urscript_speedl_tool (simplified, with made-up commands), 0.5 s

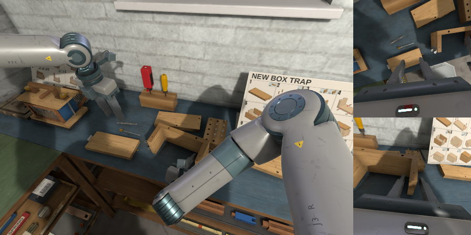R 69 587 358, 40 48 78, 89 0 -46, 50. L -250 441 471, 6 99 11, 89 0 -46, 50. Base. Camera 636, -3 70 71, 100 4 0

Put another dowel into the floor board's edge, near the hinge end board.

right: speedl(in_tool([0.001, 0.001, -0.031, 0.00, 0.00, 0.00]), a=5)
right: rq_move(156)
left: speedl(in_tool([0.000, 0.000, 0.000, 0.00, 0.00, 0.00]), a=5)
left: rq_move(156)
set_base([0.000, 0.000, 0.000])
